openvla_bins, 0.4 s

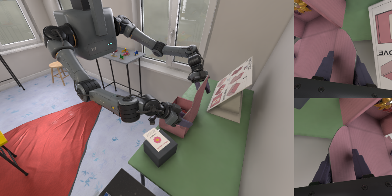R 180 102 607, 82 36 44, -15 -60 78, 40. L 336 -37 783, 17 94 -28, 98 -14 15, 40. Base. Camera 1420, -2 -79 -62

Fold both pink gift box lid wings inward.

116 123 136 129 172 163 63 115 122 135 128 85 94 57 128 128 128
